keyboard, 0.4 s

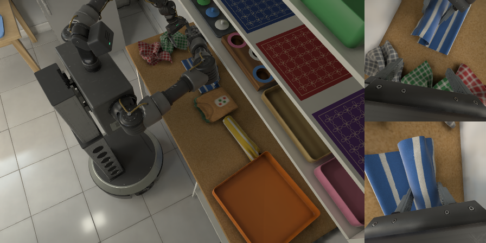R 167 1290 1017, 30 90 31, 81 -41 42, 57. L 35 1237 1149, 43 87 -24, -75 20 -63, 110. Base. Camera 2175, 2 90 44, 100 -2 0

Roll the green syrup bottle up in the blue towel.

R> a41 r15 s23 l1 x10
